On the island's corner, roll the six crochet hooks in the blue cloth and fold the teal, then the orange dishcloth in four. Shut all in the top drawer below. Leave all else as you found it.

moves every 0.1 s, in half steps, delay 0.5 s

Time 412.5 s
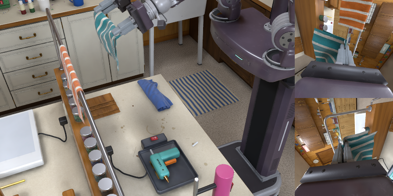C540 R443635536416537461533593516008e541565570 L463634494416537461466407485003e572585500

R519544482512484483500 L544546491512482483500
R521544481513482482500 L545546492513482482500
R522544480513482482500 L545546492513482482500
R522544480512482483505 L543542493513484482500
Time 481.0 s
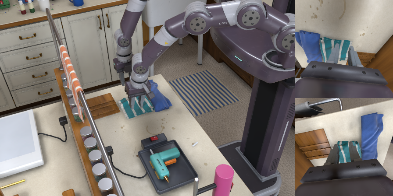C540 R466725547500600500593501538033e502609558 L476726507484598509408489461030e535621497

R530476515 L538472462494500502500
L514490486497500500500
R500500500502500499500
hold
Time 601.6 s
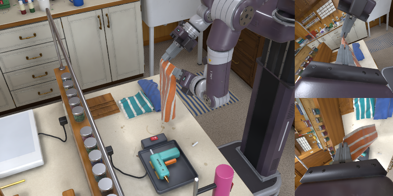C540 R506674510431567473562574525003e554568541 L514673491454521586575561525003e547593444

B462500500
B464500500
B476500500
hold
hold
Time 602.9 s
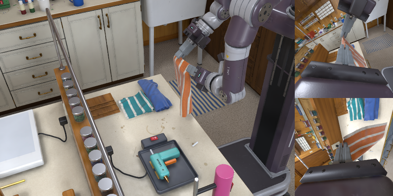C540 R520674516431568473563574525003e569568547 L528673496454521586575561526003e562593450

hold
R505496503 L505496503
Re503500503 Le500498500
Re502502506 Le501500502
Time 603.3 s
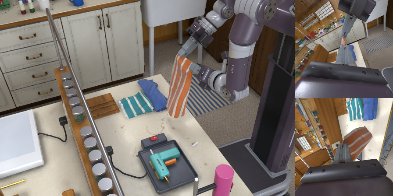C540 R521674516431567473562574525003e569568547 L529673497454521586575561525003e563593450

Re502502509 Le501500502
R498498501e502502506 L498498501e501500502
Re503500507
hold
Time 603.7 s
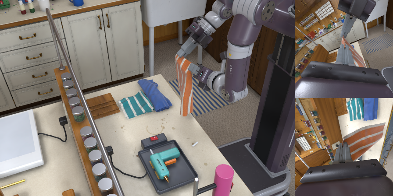C540 R521673516431567473562574525003e569568547 L529673497454521586575561525003e563593450

hold
hold
R501498502
L501498502
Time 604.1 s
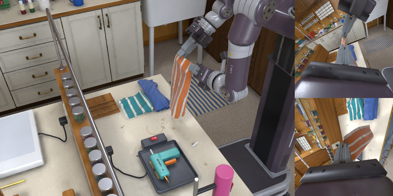C540 R521674516431567473563574525003e570568548 L529673497454521586575561525003e563593450

hold
hold
hold
hold
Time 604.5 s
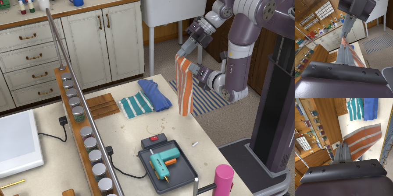C540 R521673516431567473562574525003e570568549 L529673497454521586575561525003e563593450

hold
hold
hold
hold
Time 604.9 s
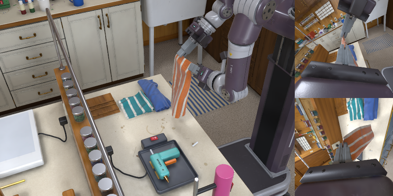C540 R521673516431567473563574525003e570568549 L529673497454521586575561525003e563593450

hold
hold
hold
R501500502 L501500502
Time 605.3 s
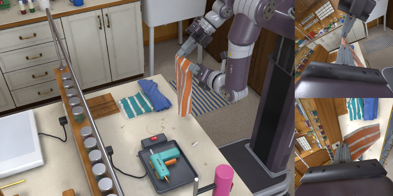C540 R521673516431567473563574525003e570568549 L529673497454521586575561525003e563593450

R501510502e500512500 L501510502e500512500
R501526502e500528500 L501526502e500528500
R503540503e499542498 L503540503e500542500
R501546502e499546498 L501546502e500546500
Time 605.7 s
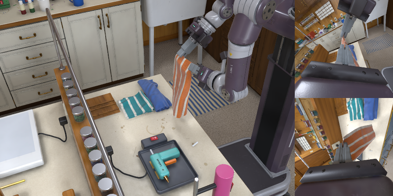C540 R521673516431567473562574525003e570568549 L529673497454521586575561525003e563593450

R501542502e500544500 L501542502e500544500
R501530502e501534504 L501530502e500532500
R501512502 L503512503
hold
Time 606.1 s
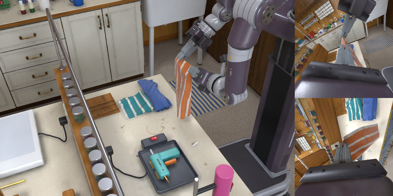C540 R521679516431567473563574525003e570574548 L529678497454521586575561525003e563599450

hold
L501500502
hold
hold
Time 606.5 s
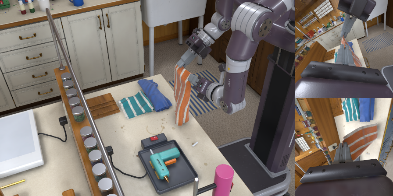C540 R521686516431567473562574525003e570580549 L529685496454521586575561526003e563605450

hold
hold
L501500502
R497502503 L497502500
